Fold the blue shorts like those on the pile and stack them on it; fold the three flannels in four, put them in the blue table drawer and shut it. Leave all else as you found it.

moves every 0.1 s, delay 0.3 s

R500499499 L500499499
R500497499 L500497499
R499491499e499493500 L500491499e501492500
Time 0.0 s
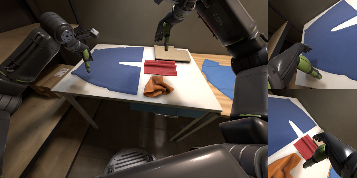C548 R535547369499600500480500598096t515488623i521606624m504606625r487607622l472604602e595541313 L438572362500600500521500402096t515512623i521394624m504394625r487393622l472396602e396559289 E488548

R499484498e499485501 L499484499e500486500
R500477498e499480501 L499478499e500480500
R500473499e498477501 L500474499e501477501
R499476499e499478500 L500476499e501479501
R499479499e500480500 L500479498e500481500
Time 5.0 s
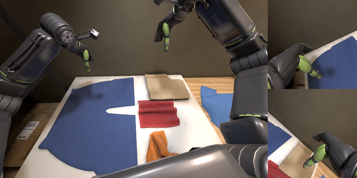C548 R535548369499600500480500598096t515488623i521606624m504606625r487607622l472604602e595541313 L438572361500600500521500402096t515512623i521394624m504394625r487393622l472396602e396559288 E488548

R495503501 L495501500
R491507504t500502501i500498501m500498500r500498500l500499501 L491504500t500498501i500502501m500503500r500503500l500501501
R488510506m500498500 L487505499m500502500r500502500
R487512506500501500500t500503501i500497501m500496500r500497500l500498501 L484506499t500497501i500503501m500503500r500503500l500502502
R485515506l500498501 L482508500
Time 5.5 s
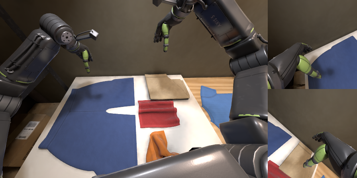C548 R533549370499600500480500598096t515489623i521604625m504605625r487605622l472603603e594542314 L436573362500600500521500402096t515511623i521396624m504395625r488395622l472397602e395560288 E488548

R483517508t500504500i500496500m500496500r500496500 L481509500t500496500i500504500m500504500r500504500l500503501
R482519509t500507502i500497501m500499501l500498501 L480511500t500493502i500503501m500501501l500501501
R481521510501501500500t500505500i500496500m500496500r500496500l500500501 L479513500t500496500i500504500m500504500r500504500l500502501
R480524510t500506501i500497500m500498500r500496500l500496502 L477514501t500494501i500503500m500502500r500504500
R479525510500501500500t500513501i500494501m500496500r500495500l501495503 L477515501t500487501i500506501m500504500r500504500l500503501
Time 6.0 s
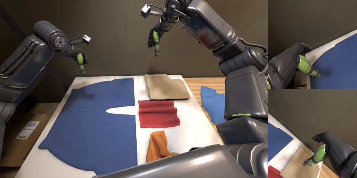C548 R524559375499600500480500598090t515495625i521599626m504600626r488600622l472601604e589545317 L427578362500600500521500402090t515505625i521401626m504399626r488400622l472402606e390563283 E488548

R479527510500501500500t500501499i500498499m500495500r500496500l500495502 L477516500t500499499i500502499m500505500r500504500l500503501
R479528511r500495500l500496502 L476518500t500502499r500505500l500501501
R480530511501501500500t500497499i500500499m500495500r500495500 L477519501t500503499i500500499m500504500r500505500l500503502
R480531510500502500500t500503500i500496500m500495500r500495500l500495502 L478520501t500498500i500504500m500505500r500505500l500506502
R481531509t500504500i500495500m500495500r500495500 L479520501i500505500m500505500r500505500l500503501
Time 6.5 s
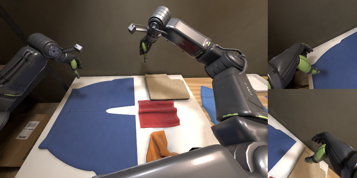C548 R513573382500600500482500598076t515502625i521593626m504594625r488593622l472594607e581551322 L414588363500600500521500402077t515498625i521407626m504406625r488407622l472405607e385568277 E488548

R481531509501501500500i500495500m500495500r500495500l500495501 L479520500500501500500t500492500i500505500m500505500r500505500l500505501
R483531509501501500500t500503500i500495500m500495500r500496500 L480521500t500498500i500505500m500505500r500504500l500502500
R484531508t500504500i500495500m500495500r500496500l500496500 L482521500t500498499i500505500m500505500r500504500l499501499e496505493
R485531507500501500500i500495500m500496500 L484521500t500498500i500505500m500505500r500503500l499498499
R486530506t500503500i500495500m500496500r500496500l500497500 L485520500500501500500t500497500i500505500m500505500r500504500l499497498
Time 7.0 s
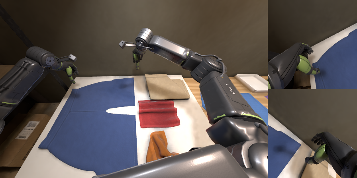C548 R503591388500600500485500599066t515505625i521587625m504586626r488585622l472586610e572558325 L402599364500600500520500402065t515493625i521413625m504413626r488414621l473416611e382573271 E488548

R488529505501501500500t500504500 L487521501t500495500l499497498
R489528505501502500500t500504500i500497500m500497500r500497500l500498500 L488520501500501500500i500503500m500503500r500503500l499492498
R490525504t500504500i500498500 L490519500t500496500
R492523503i500498500r500498500l500498500 L491517500t500496500i500502500m500502500r500502500
R494520503t500511499i500493499m500496499 L492515499500501500500t500488499i500507499m500504499
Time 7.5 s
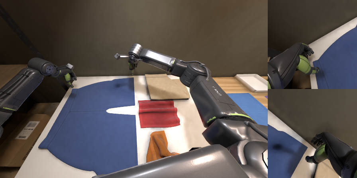C548 R496607392501600500486500599055t515511625i521581625m504581626r488581622l472582610e565564326 L394610365500600500519500402055t515490625i521419625m504419626r488419622l473417611e381575268 E488548

R495519502500501501500t500502500i500499500m500499500 L494513500t500498500i500501500m500501500l500510500
R496515502t500508499i500496500m500497500r500499500 L495511500t500495500i500504500m500502500r500501500
R497512501t500498500i500502500m499500500 L497509499t500503500i500498500m500499500l499504500
R498506500i500501500 L499505499i500499500l500501500
R500501499m500501500
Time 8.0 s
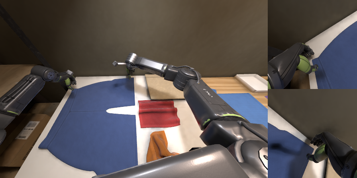C548 R491620394500600500488500599043t515519624i521576625m504577625r488578622l472580610e558570326 L389620365501600499517499401043t515482624i521424625m504423625r488421622l473419610e381579267 E488548

hold
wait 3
R502498499 L502497499
R503497499
L502497499
hold
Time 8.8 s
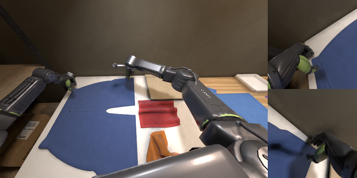C548 R490622394500600500488500599045t515517624i521577625m504577625r488578622l472580610e557571325 L388622365500600500517500401046t515484624i521423625m504422625r488422622l472420610e381580266 E488548

hold
hold
Le504506502
Le508514503
Le511519503
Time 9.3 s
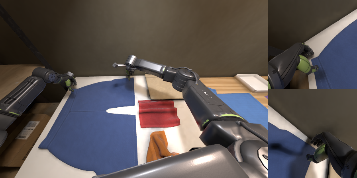C548 R491621394500600500488500599045t515517624i521577625m504577625r488578622l472580610e558571325 L389622365500600500517500401046t515484624i521423625m504422625r488422622l472420610e381579266 E488548

Le512520503
Le513519504
Le515519505
Le516518505
Le517517505
